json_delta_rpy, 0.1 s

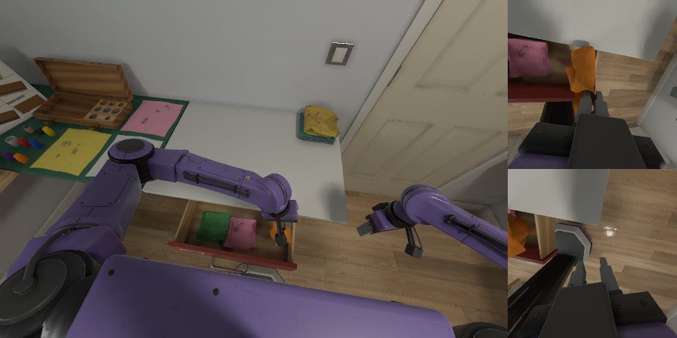R 332 -323 906, -4 13 -99, 33 -93 -14, 28. L 316 -63 915, 0 -30 -96, -1 -96 30, 9. Base. Head 9 57. Camera 119 10 1519, 53 8 -84, 15 -99 0

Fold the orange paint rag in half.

{"left": {"position": {"x": -0.1, "y": -0.3, "z": -12.2}, "grip": 0.04}}
